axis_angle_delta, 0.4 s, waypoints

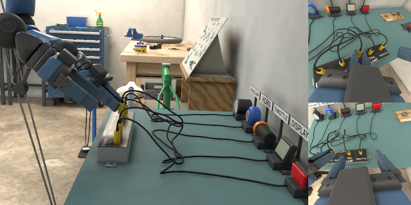R 328 -169 1006, 77 7 -63, 10 -100 0, 94. L 372 -35 958, 72 -46 -51, -53 -85 0, 13. Base. Camera 456 -947 1201, 1 97 -25, 100 0 4

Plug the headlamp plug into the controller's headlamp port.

right position: 0.0 0.0 0.0; rotation: 0.29 -0.95 -0.10 0.1; gripper: 9.3
left position: 0.1 0.1 -0.3; rotation: -0.52 -0.86 0.03 1.4; gripper: 0.0
base: 0.0 0.0 0.0
